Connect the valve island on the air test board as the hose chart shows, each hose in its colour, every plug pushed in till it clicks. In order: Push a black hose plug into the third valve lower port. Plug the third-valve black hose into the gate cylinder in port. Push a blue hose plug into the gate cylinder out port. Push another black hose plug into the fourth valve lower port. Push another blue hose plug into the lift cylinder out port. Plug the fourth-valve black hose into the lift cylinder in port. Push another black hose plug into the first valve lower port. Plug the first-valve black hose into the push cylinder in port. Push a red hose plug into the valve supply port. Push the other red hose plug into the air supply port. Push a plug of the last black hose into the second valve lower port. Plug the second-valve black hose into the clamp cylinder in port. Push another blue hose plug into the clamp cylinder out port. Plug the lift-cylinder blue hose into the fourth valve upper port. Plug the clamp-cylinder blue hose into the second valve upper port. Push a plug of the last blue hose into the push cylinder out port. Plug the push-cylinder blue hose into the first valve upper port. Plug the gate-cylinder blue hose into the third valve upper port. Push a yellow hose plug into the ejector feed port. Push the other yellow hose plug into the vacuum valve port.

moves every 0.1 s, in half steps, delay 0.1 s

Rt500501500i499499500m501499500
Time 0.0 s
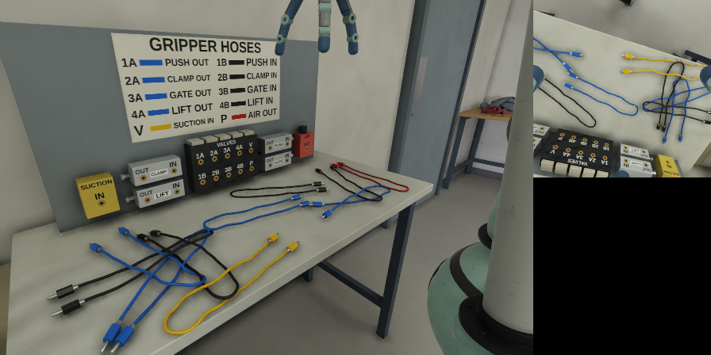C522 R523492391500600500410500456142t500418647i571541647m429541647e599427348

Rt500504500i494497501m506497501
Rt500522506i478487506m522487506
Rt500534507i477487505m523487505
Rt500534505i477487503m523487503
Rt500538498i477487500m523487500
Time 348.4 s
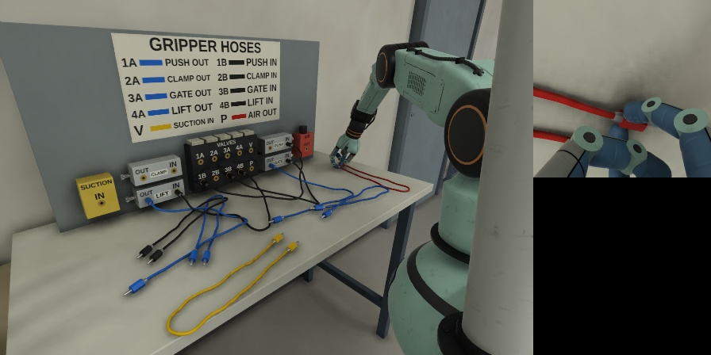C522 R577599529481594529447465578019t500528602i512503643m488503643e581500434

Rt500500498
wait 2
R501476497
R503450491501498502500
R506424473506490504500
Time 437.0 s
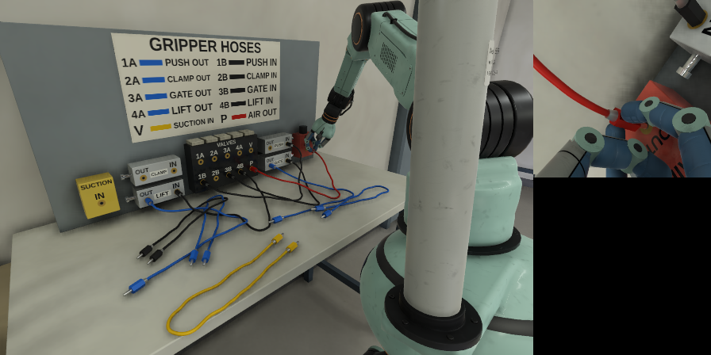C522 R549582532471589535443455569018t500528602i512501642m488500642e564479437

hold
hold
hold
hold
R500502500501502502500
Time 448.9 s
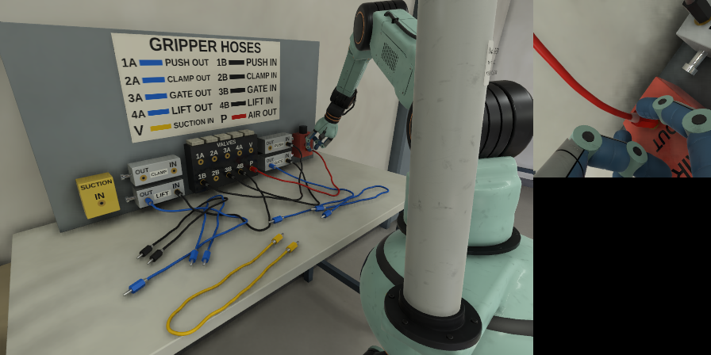C522 R552580531471589536444454569033t500528602i519512647m481512647e566477436

R526424470
R524428471
R519442475
R510468486
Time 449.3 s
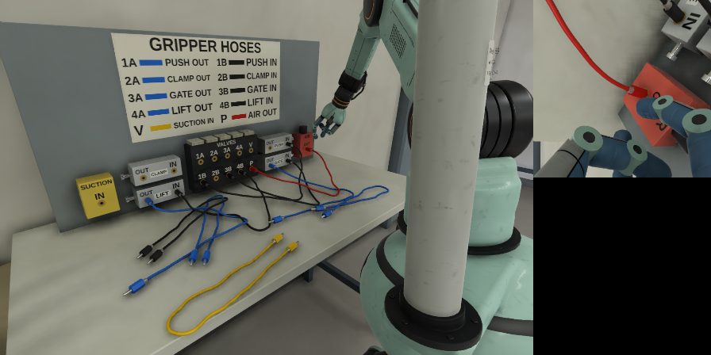C522 R557565525471589536444454569033t500528602i519512647m481512647e568465429

R503490497
hold
hold
hold
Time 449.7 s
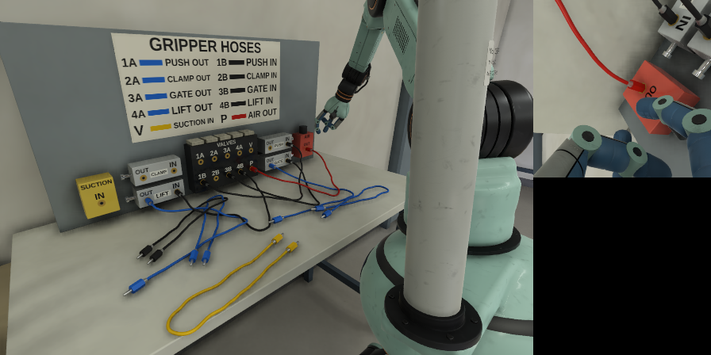C522 R558561524471589536444454569033t500528602i519512647m481512647e568462426

B494495500
B485487500
R506500500501500502500 B477479499
R510498499 B472475499
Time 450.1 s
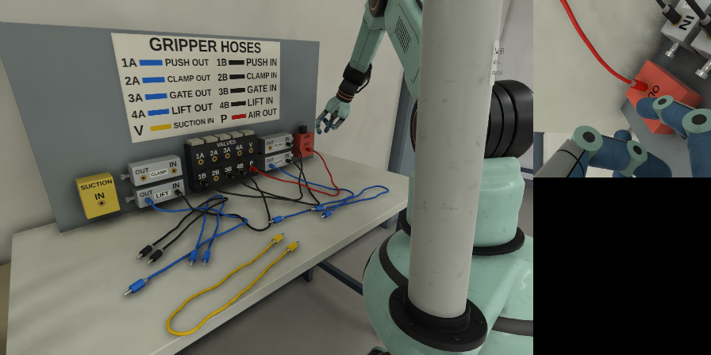C522 R561561523472589535443454569033t500528602i519512647m481512647e572462426

B473475499
B479480500
B488489500
hold
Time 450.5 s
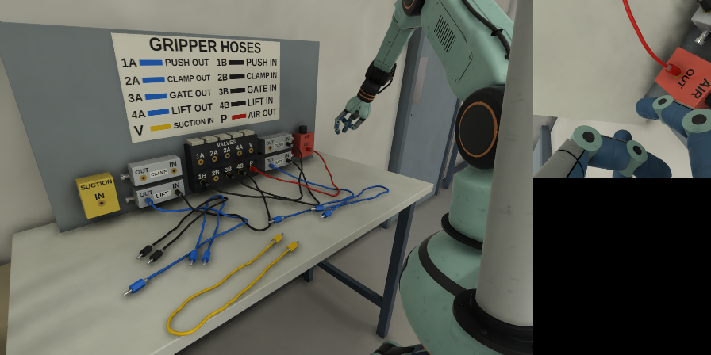C522 R578561521470589536444453569033t500528602i519512647m481512647e588462424

hold
hold
hold
hold
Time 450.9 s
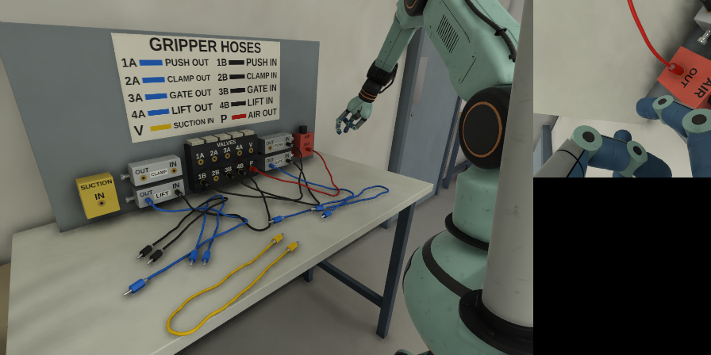C522 R578561520471589536444454569033t500528602i519512647m481512647e588462423

hold
hold
hold
hold
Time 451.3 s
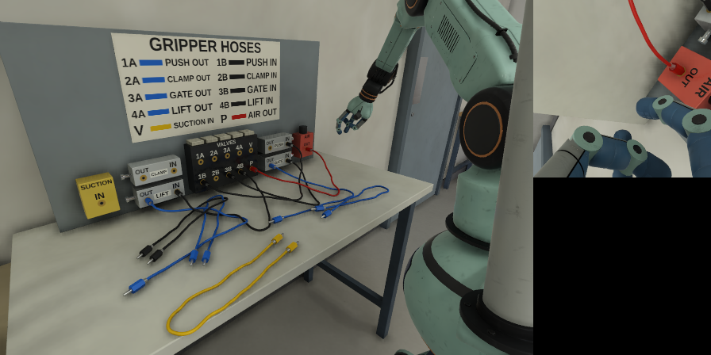C522 R578561520471589536444454569033t500528602i519512647m481512647e588462423

R475500476498496501500
R450500449496492499500
R430500428493484498500
R419504419491476497500
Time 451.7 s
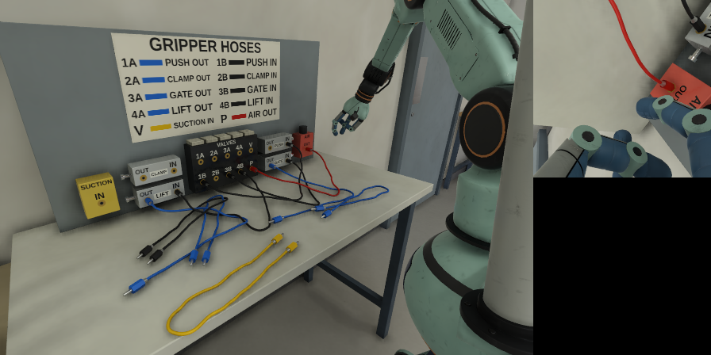C522 R571561513470589533441455567033t500528602i519512647m481512647e586459421

R416506416490470495500
R415508414490468495500
R413510413489466497500
R413512413489462497500
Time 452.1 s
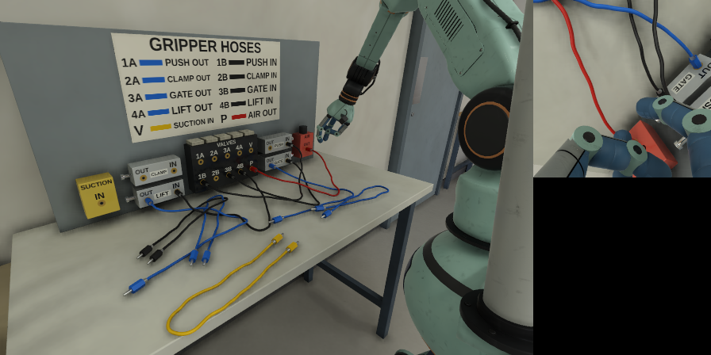C522 R552563494467592520426462555033t500528602i519512647m481512647e578453414

R413514413491460497500
R413512415492460496500
R413512415493456498500
R413512413493456498500
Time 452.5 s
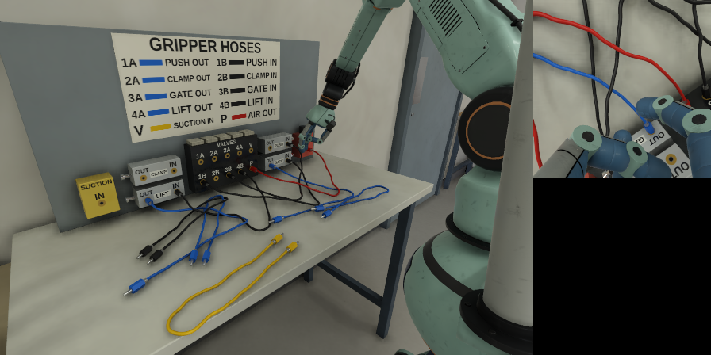C522 R532566475466594504411467532033t500528602i519512647m481512647e570451409

R413512415495454497500
R413512413496452499500
R413512413496452499500
R413512415496452499500
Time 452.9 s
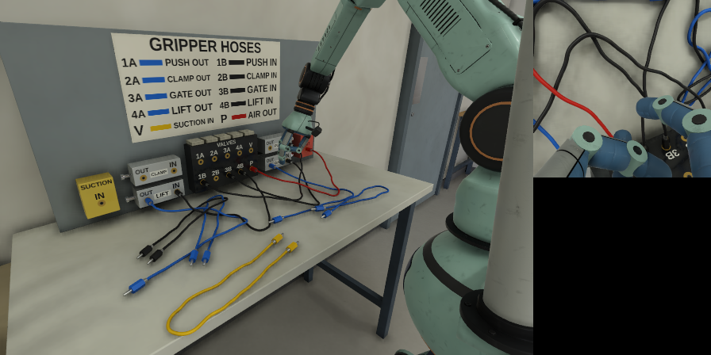C522 R513569456469594489405469500033t500528602i519512647m481512647e561451405

R413512415498452501500
R413512413499452503500
R413510415499452503500
R413512413499452503500
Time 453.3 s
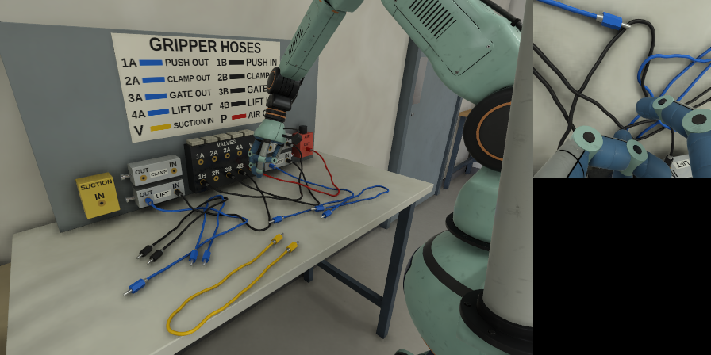C522 R493571437476594477411469466033t500528602i519512647m481512647e550453401

R413514413499454504500
R412512411502454506500
R412512411502456506500
R413512413502456508500
